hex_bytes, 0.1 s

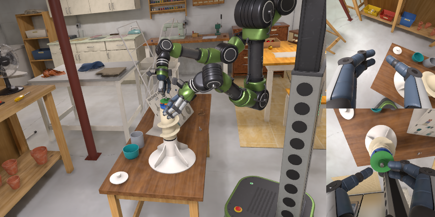R -35 458 1196, 1 100 0, 27 0 96, 30, tips 0 -24 130, 12 23 131, -12 23 131. L -26 431 926, -75 64 -17, -19 4 98, 24, tips 0 21 146, 12 -20 146, -12 -19 146. Base. Camera 852, -4 41 91, 100 10 0

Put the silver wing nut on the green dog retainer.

800800800800800800C29800800800800800800800800800800800800800800800CFE800800800800800800800800800800800800
